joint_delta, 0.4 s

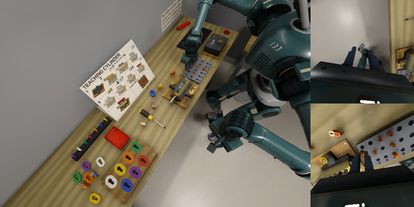R joints 104 27 -115 104 -82 68 118, 434 -92 86, 0 1 -100, -71 -70 -1, 12. L joints 107 87 -91 114 -83 104 -122, 351 421 216, 0 0 -100, 50 -86 0, 36. Torso joints 384. Base. Camera 556 572 823, 9 -46 -88, -100 -7 -7

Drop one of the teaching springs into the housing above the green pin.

R568453554446597577480488 L500500500499500500500500 B500500500
